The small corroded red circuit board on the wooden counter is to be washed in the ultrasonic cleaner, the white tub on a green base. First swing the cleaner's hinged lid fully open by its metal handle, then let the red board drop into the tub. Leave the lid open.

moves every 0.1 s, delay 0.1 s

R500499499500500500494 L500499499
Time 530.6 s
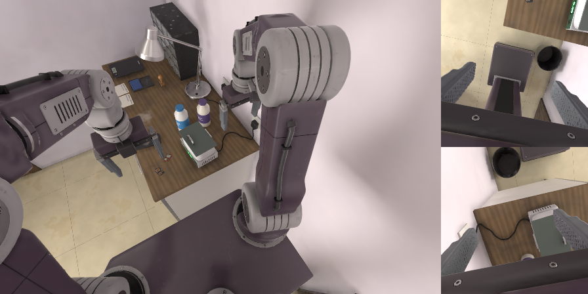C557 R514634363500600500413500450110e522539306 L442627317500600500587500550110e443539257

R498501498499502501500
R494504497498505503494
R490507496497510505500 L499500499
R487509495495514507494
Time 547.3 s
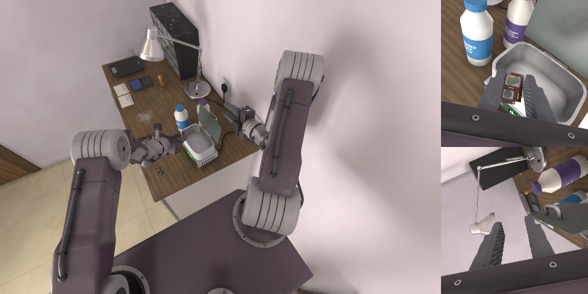C557 R503654396447528580500594466032e539571343 L459690387531562572592500460028e442593307

L528524509501501499500
L515524506
L506518503
L501509500
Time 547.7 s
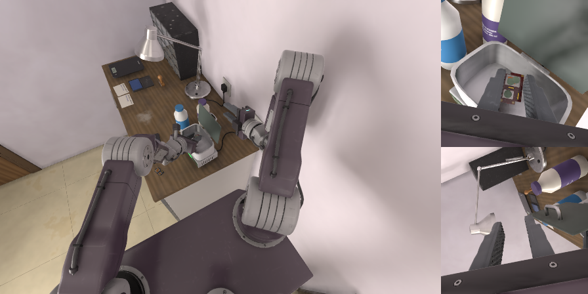C558 R502654395447528580500594466032e539571343 L470699391532561572591500460028e446604308

hold
hold
hold
hold
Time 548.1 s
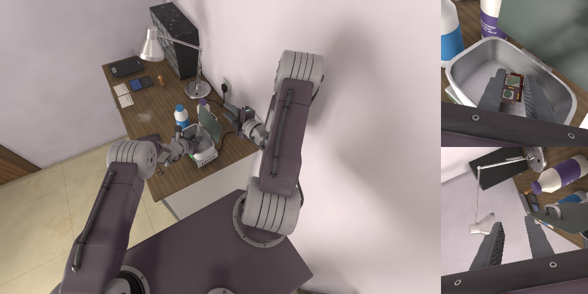C557 R503654395447528580500594466032e539571343 L470700392532561572591500460028e447604308

hold
hold
L499500498
L499500498
hold
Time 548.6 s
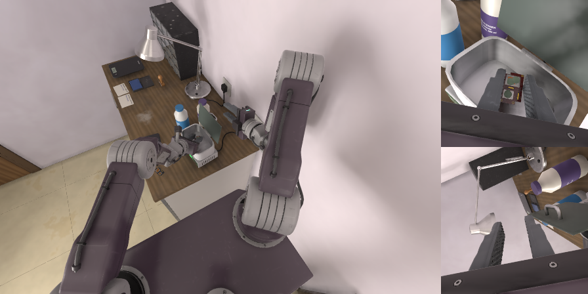C557 R503654395447528580500594466032e539571343 L470700392532561572591500460028e447605308

hold
L499499499500500500515
hold
hold
L500498498
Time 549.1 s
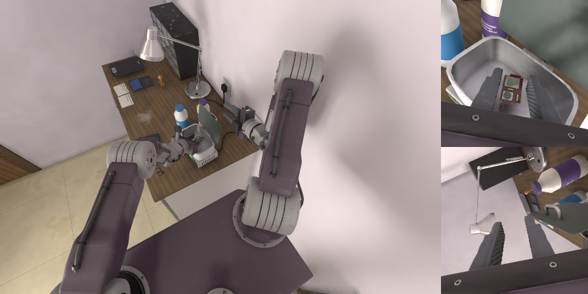C557 R503654395447528580500594466032e539571343 L470701392532561572591500460043e446605308

L499492496
L497482492
L494470485
L489460475
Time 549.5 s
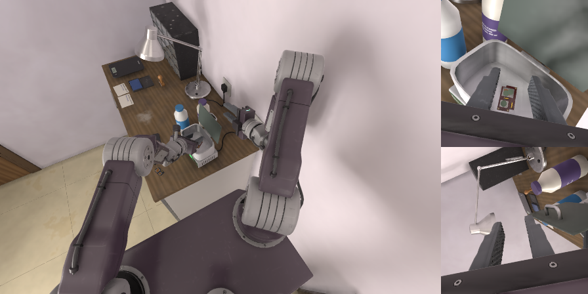C558 R503654395447528580500594466032e539571343 L469694389532561572592500460043e446597307

L486457468
L485462465500500500500
L486470469
L489479476
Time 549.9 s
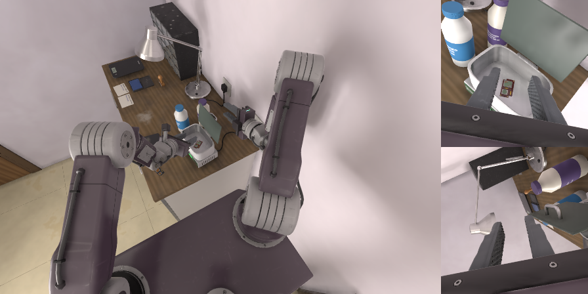C557 R503654396447528580500594467032e540571343 L463678376531561573592500460043e442578302

L494488485
L497495493
hold
hold
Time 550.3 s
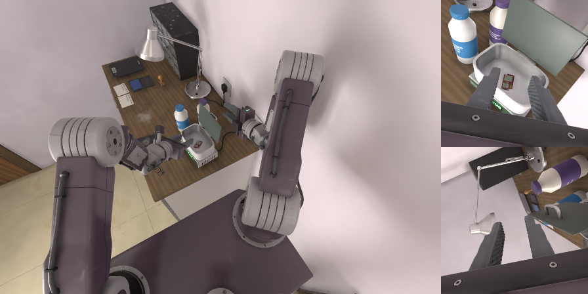C557 R503654396447528580500594466032e539571343 L461675372532561572592500460043e441574300

hold
hold
L500499498
hold
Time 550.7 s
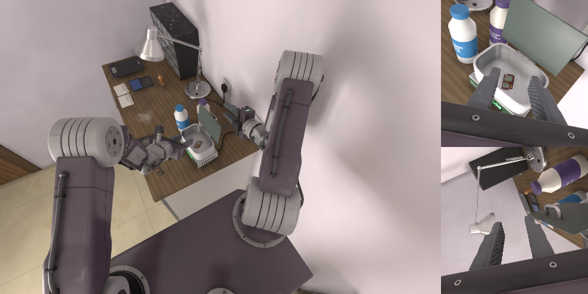C557 R503654396447528580500594466032e539571343 L461675372532561572592500460043e441574300

hold
hold
hold
hold
